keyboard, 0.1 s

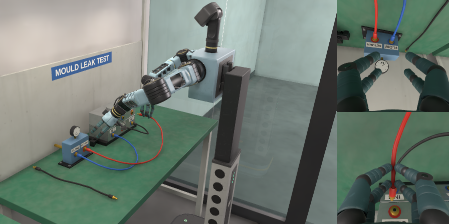R -79 813 1926, 0 100 0, -47 0 -89, 3, tips 19 -8 132, 19 10 132, -19 10 133, -19 -10 133. L -304 741 1505, -63 77 7, -18 -5 -98, 44, tips 18 30 131, 19 -31 131, -19 -30 131, -19 30 131. Base. Camera 948, 2 38 93, 100 -7 0

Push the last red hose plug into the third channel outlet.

R> x3
